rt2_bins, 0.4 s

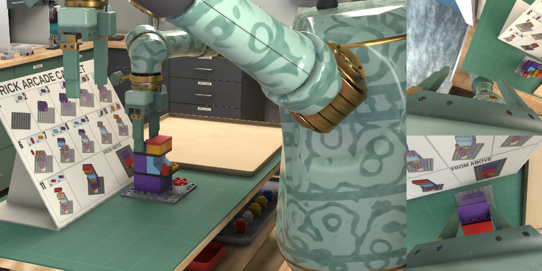R 459 -159 111, 0 0 -100, -17 -99 0, 63. L 444 217 307, 0 0 -100, 0 -100 0, 110. Base. Camera 51 1220 499, 19 -95 -25, -98 -20 1

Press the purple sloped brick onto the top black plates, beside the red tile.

0 128 128 133 128 128 128 133 128 128 128 128 128 128 0 128 128 128
